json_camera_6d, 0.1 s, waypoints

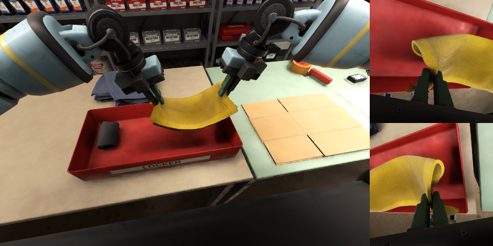R 124 -96 455, -30 62 72, 94 8 33, 7. L -81 -67 437, 32 55 77, 94 -31 -17, 10. Base. Head -9 52. Camera 1330, 0 -62 -78
{"right": {"position": [0.124, -0.096, 0.455], "rotation": [-0.152, -0.778, 0.610, 0.941, 0.076, 0.331], "gripper": 0.007}, "left": {"position": [-0.081, -0.067, 0.437], "rotation": [-0.146, -0.778, 0.612, 0.937, -0.307, -0.167], "gripper": 0.010}, "base": [0.000, 0.000, 0.000], "head": [-0.152, 0.902]}

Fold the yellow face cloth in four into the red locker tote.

{"right": {"position": [0.132, -0.097, 0.460], "rotation": [-0.149, -0.779, 0.609, 0.938, 0.084, 0.337], "gripper": 0.006}, "left": {"position": [-0.069, -0.063, 0.442], "rotation": [-0.152, -0.777, 0.611, 0.938, -0.308, -0.158], "gripper": 0.005}, "base": [0.000, 0.000, 0.000], "head": [-0.162, 0.896]}
